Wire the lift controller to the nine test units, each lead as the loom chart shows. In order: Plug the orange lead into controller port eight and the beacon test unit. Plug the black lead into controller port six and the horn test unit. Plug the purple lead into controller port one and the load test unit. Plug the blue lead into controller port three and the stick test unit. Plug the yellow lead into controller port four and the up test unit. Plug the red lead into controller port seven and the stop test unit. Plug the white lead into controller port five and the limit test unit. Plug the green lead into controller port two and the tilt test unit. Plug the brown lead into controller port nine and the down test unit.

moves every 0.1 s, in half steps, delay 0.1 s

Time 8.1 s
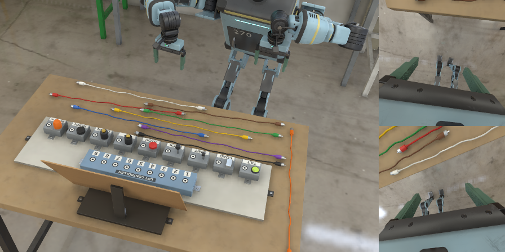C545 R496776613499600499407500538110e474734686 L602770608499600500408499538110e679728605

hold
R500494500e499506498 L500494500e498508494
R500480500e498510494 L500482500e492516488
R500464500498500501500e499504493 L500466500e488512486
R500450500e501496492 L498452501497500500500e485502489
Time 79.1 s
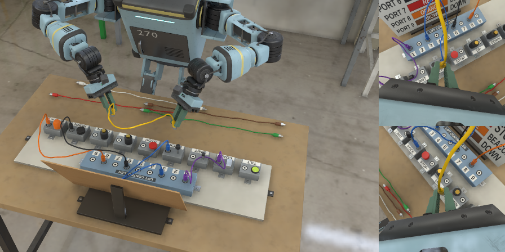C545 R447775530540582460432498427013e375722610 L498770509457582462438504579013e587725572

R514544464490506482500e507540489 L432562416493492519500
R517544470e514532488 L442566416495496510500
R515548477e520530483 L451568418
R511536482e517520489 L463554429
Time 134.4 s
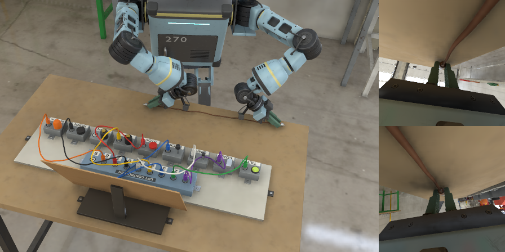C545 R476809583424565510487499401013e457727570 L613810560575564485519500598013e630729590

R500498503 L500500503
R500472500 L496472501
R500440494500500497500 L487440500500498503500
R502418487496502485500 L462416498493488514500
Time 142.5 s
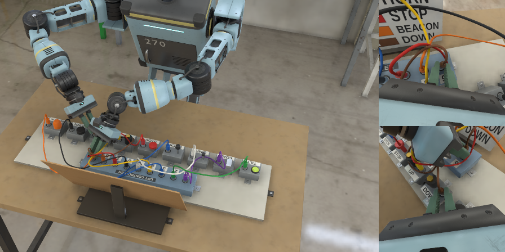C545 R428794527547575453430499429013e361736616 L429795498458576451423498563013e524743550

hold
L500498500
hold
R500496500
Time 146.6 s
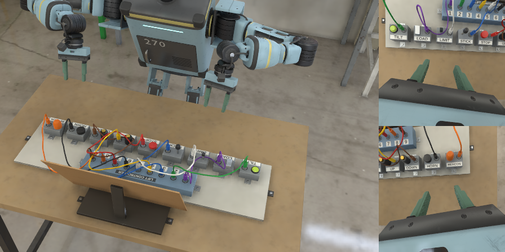C545 R405766569496591458400500508060e352721646 L540766534483591462409500541060e623727576

hold
hold
hold
hold
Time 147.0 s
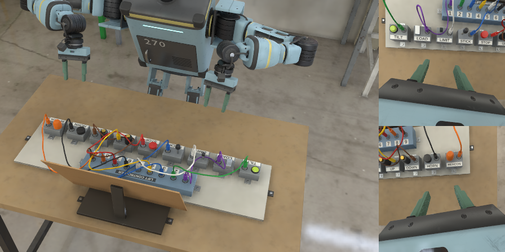C545 R405766568496591458400500508060e352721646 L540766534483591462409500541060e623727576

done
